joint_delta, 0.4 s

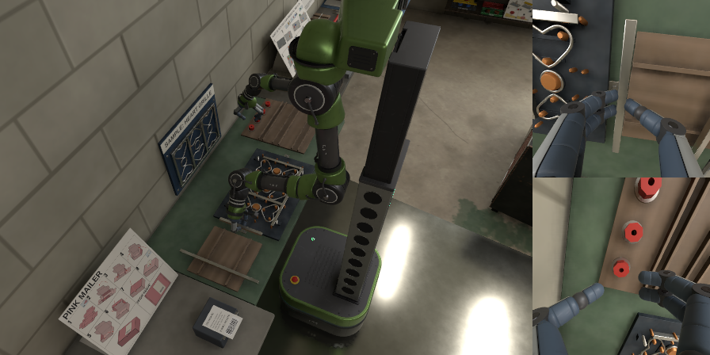R joints 12 14 62 27 -48 132, 571 -291 874, -6 -2 -100, -92 -39 6, 42, tips 0 -30 129, 12 29 131, -12 29 131. L joints 2 -17 94 -36 -79 -83, 335 283 869, 0 -8 -100, -2 100 -8, 6, tips 0 12 144, 12 -11 146, -12 -11 146. Torso joints 833. Base. Camera -174 1029 2211, 29 -58 -76, -91 -42 -4

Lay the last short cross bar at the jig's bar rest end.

R500500500500500500501t500500500i500500500m500500500 L330518463525426639494t500479489i500519491m500518492 B500500500
